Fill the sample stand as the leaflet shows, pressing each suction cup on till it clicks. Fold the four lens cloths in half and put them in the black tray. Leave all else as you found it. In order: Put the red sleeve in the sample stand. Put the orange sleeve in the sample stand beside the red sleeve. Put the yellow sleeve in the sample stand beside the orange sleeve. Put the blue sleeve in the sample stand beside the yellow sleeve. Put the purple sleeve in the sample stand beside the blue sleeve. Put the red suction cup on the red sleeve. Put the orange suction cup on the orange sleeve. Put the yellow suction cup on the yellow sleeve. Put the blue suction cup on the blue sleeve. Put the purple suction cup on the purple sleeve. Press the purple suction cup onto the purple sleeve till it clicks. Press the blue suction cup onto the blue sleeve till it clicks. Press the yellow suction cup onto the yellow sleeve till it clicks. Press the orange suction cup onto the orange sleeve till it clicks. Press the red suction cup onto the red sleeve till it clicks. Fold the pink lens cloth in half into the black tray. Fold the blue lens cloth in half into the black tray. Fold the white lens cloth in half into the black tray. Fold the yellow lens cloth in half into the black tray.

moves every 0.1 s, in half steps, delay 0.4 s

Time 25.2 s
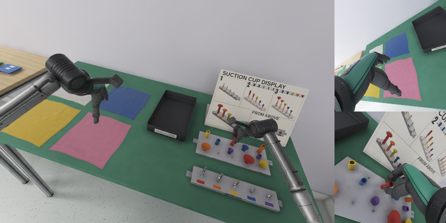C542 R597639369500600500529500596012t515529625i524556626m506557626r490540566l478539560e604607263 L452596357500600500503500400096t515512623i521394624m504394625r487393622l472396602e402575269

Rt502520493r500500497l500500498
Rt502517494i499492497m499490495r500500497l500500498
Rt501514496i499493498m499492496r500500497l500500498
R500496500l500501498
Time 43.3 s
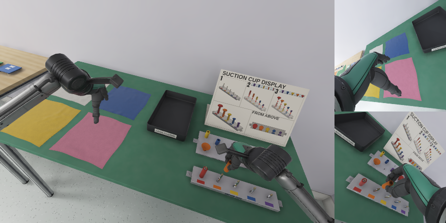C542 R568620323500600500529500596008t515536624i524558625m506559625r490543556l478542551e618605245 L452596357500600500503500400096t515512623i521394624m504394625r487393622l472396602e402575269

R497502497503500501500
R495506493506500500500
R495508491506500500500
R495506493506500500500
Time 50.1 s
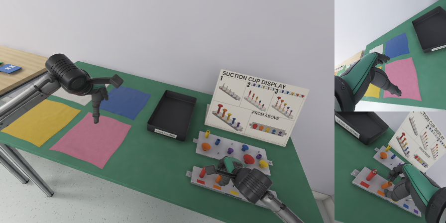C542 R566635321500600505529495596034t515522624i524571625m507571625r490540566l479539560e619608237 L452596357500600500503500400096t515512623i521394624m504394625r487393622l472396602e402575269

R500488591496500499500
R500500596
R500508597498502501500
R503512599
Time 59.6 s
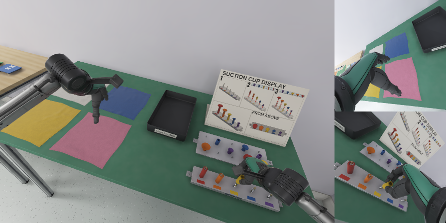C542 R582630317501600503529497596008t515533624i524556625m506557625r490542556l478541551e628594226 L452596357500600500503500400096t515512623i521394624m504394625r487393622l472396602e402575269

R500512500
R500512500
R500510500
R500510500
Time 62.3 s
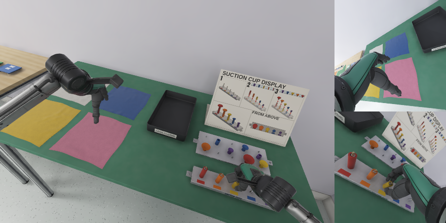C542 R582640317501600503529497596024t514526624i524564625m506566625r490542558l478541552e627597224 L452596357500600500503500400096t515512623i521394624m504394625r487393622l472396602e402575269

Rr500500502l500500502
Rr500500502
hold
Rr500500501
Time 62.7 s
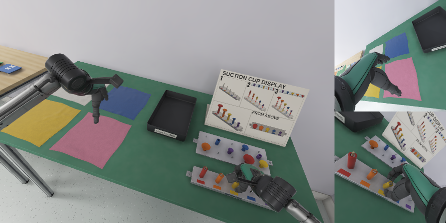C542 R582640317501600503529497596034t515522624i524571625m506571625r490540564l478540558e627597224 L452596357500600500503500400096t515512623i521394624m504394625r487393622l472396602e402575269

hold
R500496500
R500488500
R500474500
R499458498
R500452506
R500452519
R499460540498500501500
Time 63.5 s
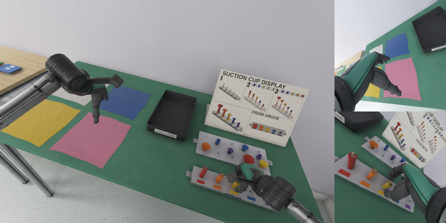C542 R582639317501600503529497596034t515522624i524571625m506571625r490540566l479540559e628597224 L452596357500600500503500400096t515512623i521394624m504394625r487393622l472396602e402575269

R497470565
R493484583
R491498590498500501500
R491508590
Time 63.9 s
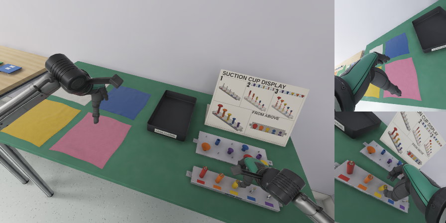C542 R582630319501600503529497596034t515522624i524571625m506571625r490540566l479540559e627596227 L452596356500600500503500400096t515512623i521394624m504394625r487393622l472396602e402575269

R492512592
R494514591
R494516591500500500500
R495518587
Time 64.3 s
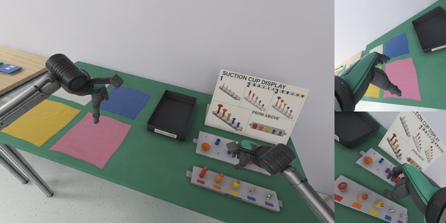C542 R581627334500600501529499596034t515522624i524571625m506571625r490540566l479540559e619605242 L452596357500600500503500400096t515512623i521394624m504394625r487393622l472396602e402575269

R494520580
R495524565503500501500
R497526546
R499526528
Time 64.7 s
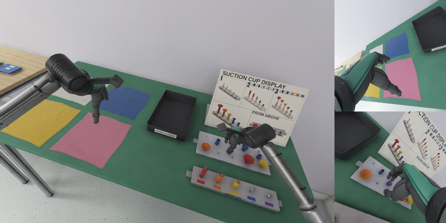C542 R579629353500600500529500596034t515522624i524571625m506571625r490540566l479540559e608608257 L452596357500600500503500400096t515512623i521394624m504394625r487393622l472396602e402575269

R501520515
R503512508
hold
hold
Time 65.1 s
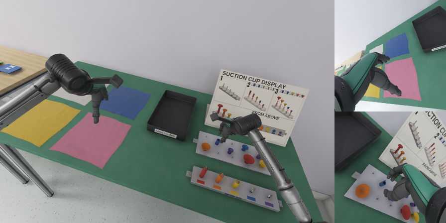C542 R578634367499600499529501596034t515522624i524571625m506571625r490540566l479540559e600607266 L452596357500600500503500400096t515512623i521394624m504394625r487393622l472396602e402575269

hold
hold
hold
hold
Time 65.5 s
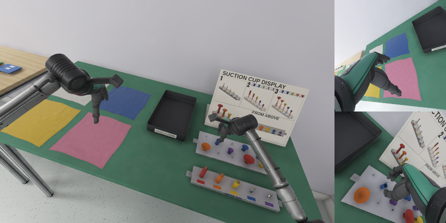C542 R578637369499600500529500596034t515522624i524571625m506571625r490540566l479540559e598608266 L452596357500600500503500400096t515512623i521394624m504394625r487393622l472396602e402575269

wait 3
R500514500
R498526501499500498500
R498534501
R500532500
R500520500
hold
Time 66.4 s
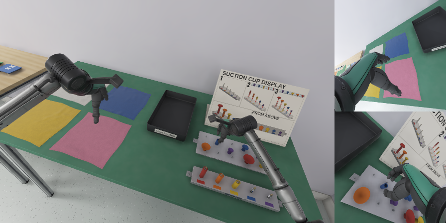C542 R578639369499600500529500596034t515522624i524571625m506571625r490540566l479540559e598608266 L452596357500600500503500400096t515512623i521394624m504394625r487393622l472396602e402575269

hold
Rt500502500i499497500m500497500
R500500500t500504500i499495500m500495500
Ri500495500m500495500
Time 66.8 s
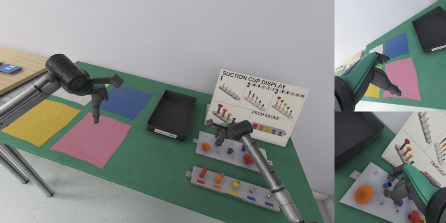C542 R578644369500600500529500596034t515522624i524571625m506571625r490540566l479540559e597610265 L452596357500600500503500400096t515512623i521394624m504394625r487393622l472396602e402575269

Rt500503500i500495500m500495500
Rt500503500i500495500m500495500
Rt500503500i500495500m500495500
Rt500503500i500495500m500495500
Rt500504500i500495500m500495500
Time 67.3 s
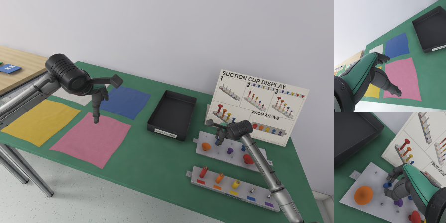C542 R578644369500600500529500596025t515526624i524566625m506566625r490540566l479540559e597610265 L452596357500600500503500400096t515512623i521394624m504394625r487393622l472396602e402575269

Ri500495500m500495500
Rt499504500i500494500m500495500
Rt500501500i500499499m500499499
Rt501511497i499496498m500496497r500500499l500500499
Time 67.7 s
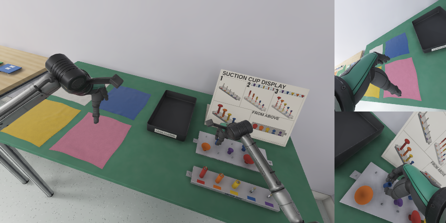C542 R578644369500600500529500596016t516529624i524560626m506560626r490540566l479540559e597610265 L452596357500600500503500400096t515512623i521394624m504394625r487393622l472396602e402575269

Rt502520493i498492496m500492495r500500497l500500497
Rt503525490i497488495m500489494l501500497
Rt502523491m499488494r500500497
Ri497488495m499487494r500500497l501501498
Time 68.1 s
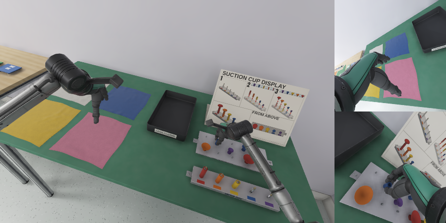C542 R578644369500600500529500596012t515530625i524556625m506557626r490540566l479540559e597610265 L452596357500600500503500400096t515512623i521394624m504394625r487393622l472396602e402575269

Rl500500498
Ri498487495r500500497l500500498
Rm499489494l500500498
R499498498t500522491r500501497l500501498
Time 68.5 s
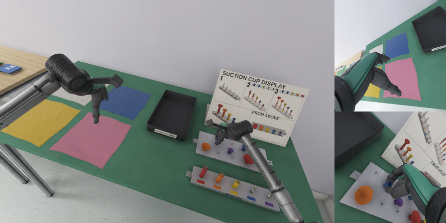C542 R578644369500600500529500596008t517533623i523556625m506557625r490540562l479540556e597610265 L452596357500600500503500400096t515512623i521394624m504394625r487393622l472396602e402575269

R499492498
R500484500
R500472500t499521492r500501498l500501498
R501462497
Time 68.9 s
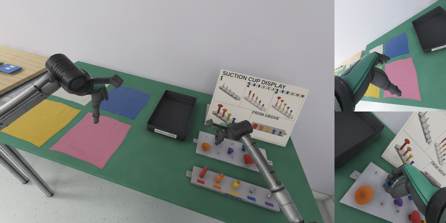C542 R578644369500600500529500596007t517534623i524556625m505556625r490540559l479540553e597610265 L452596357500600500503500400096t515512623i521394624m504394625r487393622l472396602e402575269

R504452488
R508448476r499502499
R516448456e538486480
R520452438
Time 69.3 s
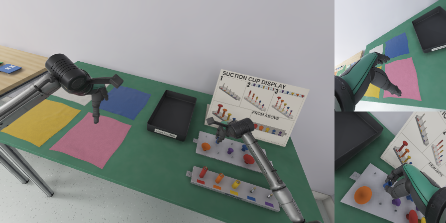C542 R578640369500600500529500596007t517534623i524555625m505556625r490541557l478541551e598609266 L452596357500600500503500400096t515512623i521394624m504394625r487393622l472396602e402575269

R526464423
R528478416498500501500
R530490411
R529498409
